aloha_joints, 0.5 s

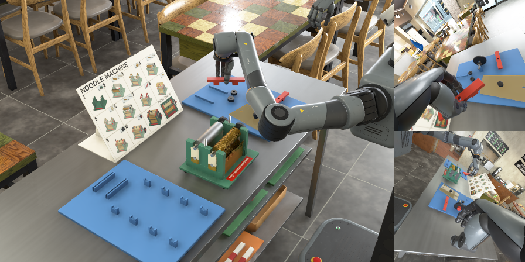R joints 121 110 -103 106 139 -80 -51, 468 -358 279, -1 -1 -100, 33 94 -1, 31, tips 17 23 123, 26 70 125, 6 70 125, -15 70 121. L joints 63 73 -38 104 102 -74 -12, 592 199 233, 0 1 -100, -55 84 1, 17, tips 17 -31 123, 25 -65 124, 6 -65 124, -14 -63 121. Torso joints 575. Base. Camera -263 1582 1172, 47 -66 -59, -81 -58 0
[1.096, 1.281, -0.664, 1.823, 1.781, -1.283, -0.203, 0.18, 0.017, -0.031, 0.123, 0.025, -0.065, 0.124, 0.006, -0.065, 0.124, -0.014, -0.063, 0.121, 2.114, 1.914, -1.797, 1.847, 2.431, -1.395, -0.893, 0.32, 0.017, 0.023, 0.123, 0.026, 0.070, 0.125, 0.006, 0.070, 0.125, -0.015, 0.070, 0.121, 0.575, 0.000, 0.000, 0.000]

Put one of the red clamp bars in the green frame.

[0.976, 1.453, -0.474, 1.758, 2.146, -1.522, -0.703, 0.03, 0.019, -0.045, 0.118, 0.024, -0.057, 0.122, 0.006, -0.062, 0.122, -0.014, -0.061, 0.120, 2.111, 1.917, -1.800, 1.853, 2.428, -1.388, -0.896, 0.32, 0.017, 0.023, 0.123, 0.026, 0.071, 0.124, 0.006, 0.070, 0.125, -0.015, 0.070, 0.121, 0.578, 0.000, 0.000, 0.000]
